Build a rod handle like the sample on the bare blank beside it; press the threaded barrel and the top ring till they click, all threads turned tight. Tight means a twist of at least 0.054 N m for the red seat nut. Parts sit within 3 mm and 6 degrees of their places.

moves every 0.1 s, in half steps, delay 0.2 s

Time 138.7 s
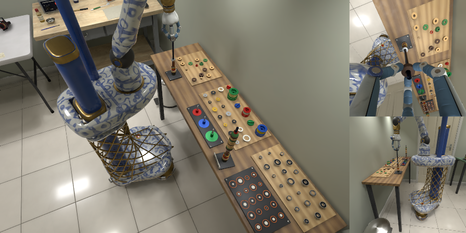C554 R501671517510599495590489458025t500481646i517511647m481512646e476572450

R491530504490500477500t500508496i488490493
R492536503490500477500
R492550503489500478500e530520550
R494568503490500481500t500506498i487488493e545530560
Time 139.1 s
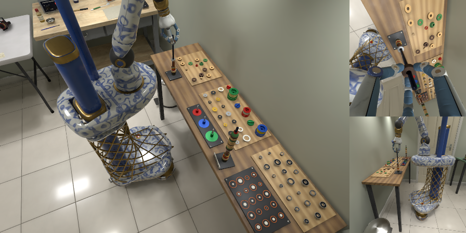C554 R501677517528595487586469459025t500483644i517513647m481513647e474572457

R496582503495500488500t500505499i486491493m516490492e554540560
R497588501i483495493m517494493e553542555
R498580499i483498493e546542546
R498566499e536536539
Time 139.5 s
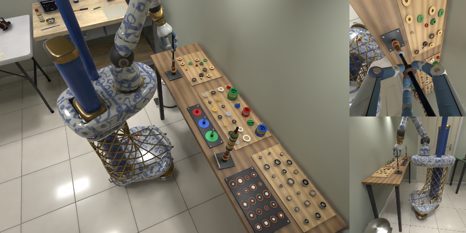C554 R500692517538591482582458461024t500484644i519507647m478509647e482578469

R498548499500498500500t500503498i483499493m518495492e524528528
R498532499e515520519
R499516497t500502499i482499493
Rm518495492
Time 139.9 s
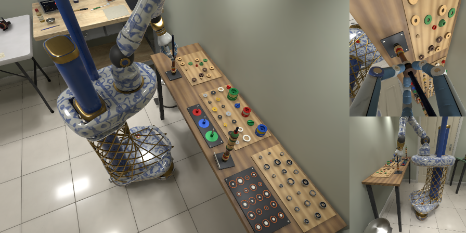C554 R500703518538591482582458462024t500485644i519508647m478510647e490585477

Rt500501500m519495492
R500502500
Ri481499493
Rt499500500i483497493m517494492
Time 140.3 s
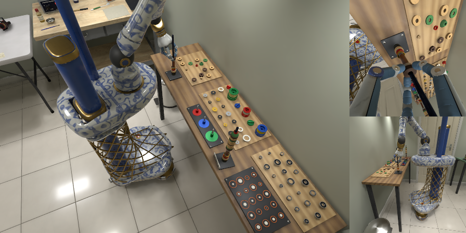C554 R500705517538591482582458462024t500485644i519508647m479511647e491586478

Rt500492504i491502498m509498498
Rt500474509i514512505m488511505
Rt500455507i531522505m472519505
Rt500447500i547527500m461523502
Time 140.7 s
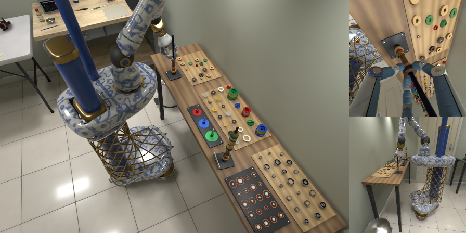C554 R500705517538591482582458462026t500483645i519509647m478510647e491586478

Rt500464496i539521496m463520497
Rt500479494i524513494m474514494
Rt500489496
Ri504502498
